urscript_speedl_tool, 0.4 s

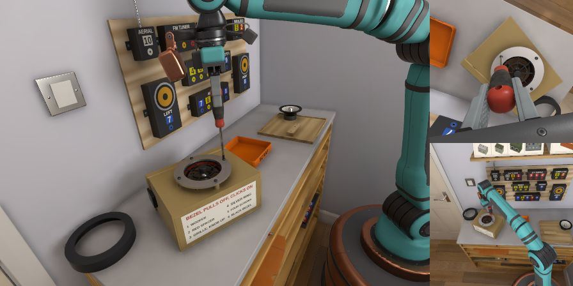R -11 161 541, 0 100 1, 3 1 -100, 30. Camera 1301, -5 46 89, 99 10 0

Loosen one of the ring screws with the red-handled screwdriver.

speedl(in_tool([0.002, 0.003, 0.000, 0.01, -0.01, -2.07]), a=5)
rq_move(206)
